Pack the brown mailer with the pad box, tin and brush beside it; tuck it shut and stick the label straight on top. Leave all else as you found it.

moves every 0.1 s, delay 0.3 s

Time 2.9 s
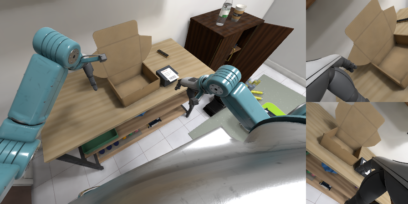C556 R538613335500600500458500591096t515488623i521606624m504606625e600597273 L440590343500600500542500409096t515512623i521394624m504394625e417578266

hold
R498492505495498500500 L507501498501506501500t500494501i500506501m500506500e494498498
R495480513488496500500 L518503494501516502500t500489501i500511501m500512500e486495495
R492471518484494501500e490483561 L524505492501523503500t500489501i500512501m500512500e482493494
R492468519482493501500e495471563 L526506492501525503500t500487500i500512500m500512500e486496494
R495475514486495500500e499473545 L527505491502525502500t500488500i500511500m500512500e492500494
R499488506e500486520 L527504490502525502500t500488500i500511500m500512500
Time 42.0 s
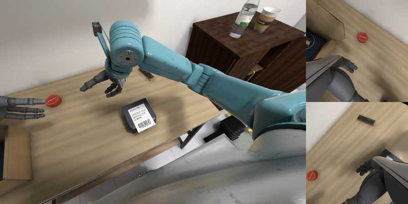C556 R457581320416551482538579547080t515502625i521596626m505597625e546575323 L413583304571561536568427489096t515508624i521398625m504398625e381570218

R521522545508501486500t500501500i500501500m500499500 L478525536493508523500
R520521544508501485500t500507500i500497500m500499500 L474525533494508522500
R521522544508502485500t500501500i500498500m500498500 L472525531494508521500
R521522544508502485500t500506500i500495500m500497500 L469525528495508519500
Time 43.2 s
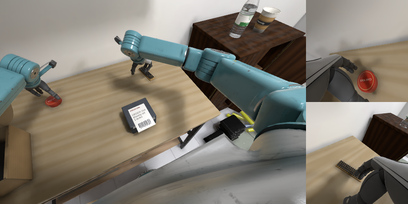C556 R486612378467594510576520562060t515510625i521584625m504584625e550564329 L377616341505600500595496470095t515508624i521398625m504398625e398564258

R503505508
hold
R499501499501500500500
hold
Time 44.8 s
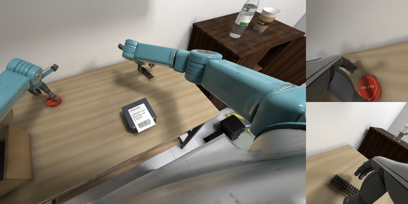C556 R492619392484597520579500562060t515509625i521584625m504584625e541564327 L373619342500600500595500468095t515508624i521398625m504398625e401564261

R501511500500501500500t500504500i500495500m500495500 L501511500t500493500i500506500m500505500
R501506500t500504500i500495500m500495500 L500507500t500493500i500506500m500505500
Rt500504500i500494500m500495500 L500503500t500493500i500506500m500505500
Rt500504500i500495500m500495500 Lt500494500i500506500m500505500
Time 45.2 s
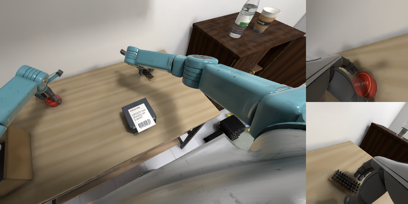C556 R492627393484597520579500561050t515514625i521578626m504578625e538567325 L373627342500600500595500468079t515499624i521406625m504404625e404566262

Rt500505500i500494500m500495500 Lt500494500i500506500m500505500
Rt500505500i500494500m500495500 Lt500500501i500501500m500505500
Rt500505500i500494500m500495500 Lm500505500
Rt500505500i500494500m500498500 Lm500501500
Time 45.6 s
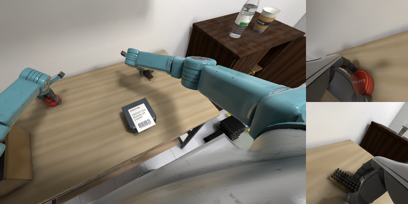C556 R493629393484597521580500561040t515518625i521572626m504573625e538567325 L373629342500600500595500468067t515492624i521412625m504410625e405567262

Rt500503499i500498499 Lt501493500i500504500
Rt500508499i500496499m500498499 Lt501487499i500508500m500501500
Rt500507498 Lt501484499i500510500m500503500
Rt500508499i500495499m500496499 Lm500504500
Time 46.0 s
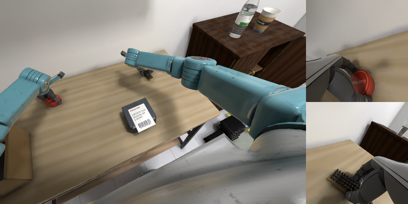C556 R493629393484597521580500561030t515522625i521565626m504568626e538567325 L373629342500600500595500468065t515494625i521413625m504414625e405567262

Li500511500m500505499
Rt500507499
Rt500508499i499495499
Rt500509498i499494498m500496498
R500499500 L500498500
R500490499500497500500t500511497i500493498m500495498 L504489500500502500500
R500481496500493500500t501513497i500492498m500494499 L509479499499506500500e485493491
